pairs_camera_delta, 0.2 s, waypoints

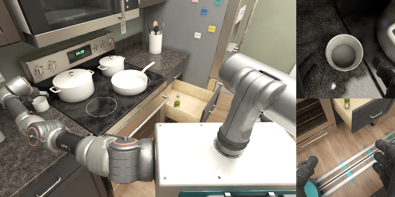R 573 117 942, -30 16 94, 90 -27 33, 99, tips 0 -59 145, 23 58 147, 0 57 146, -23 57 147. L -674 -2 1028, -26 26 93, 91 -26 32, 95, tips 0 56 145, 23 -57 147, 0 -57 147, -23 -57 147. Base. Camera 1657, 0 -78 -62

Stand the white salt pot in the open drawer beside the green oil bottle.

R: position x=+1 y=+0 z=+0 rotation rx=-0.1 ry=+0.2 rz=+0.3 grip=+1 thumb thumb_x=+0 thumb_y=+0 thumb_z=+0 index index_x=+0 index_y=+0 index_z=+1 middle middle_x=+0 middle_y=+0 middle_z=+0 ring ring_x=+0 ring_y=+0 ring_z=+0 | L: position x=-8 y=+16 z=+30 rotation rx=+0.1 ry=-0.5 rz=+0.1 grip=+1 thumb thumb_x=+0 thumb_y=+1 thumb_z=+0 index index_x=+0 index_y=+2 index_z=+0 middle middle_x=+0 middle_y=+2 middle_z=+0 ring ring_x=+0 ring_y=+2 ring_z=+0 | base forward=+0 left=+0 turn_left=+0.0
